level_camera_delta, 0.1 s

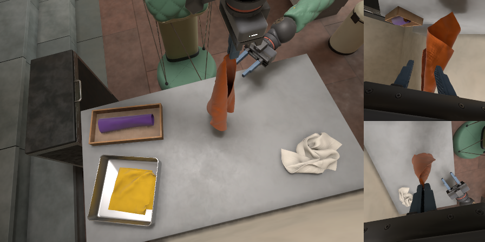R 79 378 306, 0 100 0, -22 -1 97, 3. L 149 636 436, -77 18 -61, 62 0 -78, 45. Base. Camera 830, -9 93 35, 99 10 0

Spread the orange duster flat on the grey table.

R500500500500500500503 L491500498500496500496 B500500500
